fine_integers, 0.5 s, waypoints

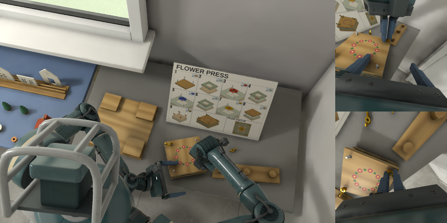R 413 -158 66, -1 0 -100, -13 -99 0, 12. L 318 -111 60, 68 -57 -46, -66 -75 -4, 110. Base. Camera 24 -275 1358, 35 25 -90, 59 -81 0
41315,-15798,6575,31330,-2087,-127,1193,31797,-11140,5971,22644,-8912,13961,10958,0,0,0

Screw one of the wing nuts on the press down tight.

41402,-15839,6465,25642,-18036,-92,942,31712,-11022,4917,22851,-8653,13352,10950,2,-12,0
